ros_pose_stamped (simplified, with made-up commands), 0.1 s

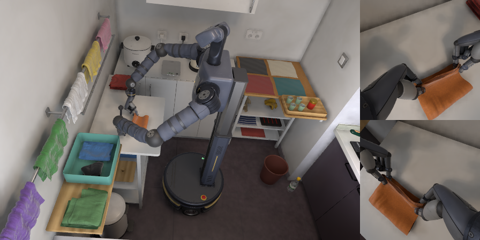R 500 -68 34, -64 36 -68, 76 21 -61, 0, tips 15 38 125, 17 52 126, 6 45 63, -10 43 56, -22 42 51. L 512 73 34, -63 -39 -68, -77 18 61, 0, tips 15 -40 125, 16 -53 126, 6 -45 63, -10 -43 56, -22 -42 51. Base. Camera 253 1202 1370, -4 -69 -73, -99 -5 9
right_pose: {position: {x: 0.4996, y: -0.0675, z: 0.0335}, orientation: {x: -0.622, y: -0.673, z: 0.093, w: 0.390}}
right_gripper: {position: 0.0000}
right_thumb: {thumb_x: 0.0145, thumb_y: 0.0382, thumb_z: 0.1250}
right_index: {index_x: 0.0167, index_y: 0.0524, index_z: 0.1259}
right_middle: {middle_x: 0.0061, middle_y: 0.0449, middle_z: 0.0630}
right_ring: {ring_x: -0.0100, ring_y: 0.0426, ring_z: 0.0560}
right_little: {little_x: -0.0218, little_y: 0.0419, little_z: 0.0510}
left_pose: {position: {x: 0.5118, y: 0.0731, z: 0.0335}, orientation: {x: 0.634, y: -0.660, z: -0.083, w: 0.394}}
left_gripper: {position: 0.0000}
left_thumb: {thumb_x: 0.0152, thumb_y: -0.0400, thumb_z: 0.1249}
left_index: {index_x: 0.0163, index_y: -0.0531, index_z: 0.1261}
left_middle: {middle_x: 0.0065, middle_y: -0.0451, middle_z: 0.0626}
left_ring: {ring_x: -0.0099, ring_y: -0.0433, ring_z: 0.0559}
left_little: {little_x: -0.0218, little_y: -0.0417, little_z: 0.0510}
base: {forward: 0.0000, left: 0.0000, turn_left: 0.000}

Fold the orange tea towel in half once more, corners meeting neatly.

right_pose: {position: {x: 0.4995, y: -0.0665, z: 0.0335}, orientation: {x: -0.620, y: -0.673, z: 0.092, w: 0.393}}
right_thumb: {thumb_x: 0.0165, thumb_y: 0.0532, thumb_z: 0.1190}
right_index: {index_x: 0.0187, index_y: 0.0384, index_z: 0.1199}
right_middle: {middle_x: 0.0061, middle_y: 0.0439, middle_z: 0.0660}
right_ring: {ring_x: -0.0099, ring_y: 0.0416, ring_z: 0.0580}
right_little: {little_x: -0.0212, little_y: 0.0415, little_z: 0.0513}
left_pose: {position: {x: 0.5113, y: 0.0719, z: 0.0333}, orientation: {x: 0.634, y: -0.660, z: -0.083, w: 0.393}}
left_thumb: {thumb_x: 0.0172, thumb_y: -0.0540, thumb_z: 0.1189}
left_index: {index_x: 0.0193, index_y: -0.0381, index_z: 0.1201}
left_middle: {middle_x: 0.0065, middle_y: -0.0441, middle_z: 0.0656}
left_ring: {ring_x: -0.0099, ring_y: -0.0422, ring_z: 0.0578}
left_little: {little_x: -0.0218, little_y: -0.0407, little_z: 0.0520}
base: {forward: 0.0001, left: 0.0000, turn_left: 0.000}
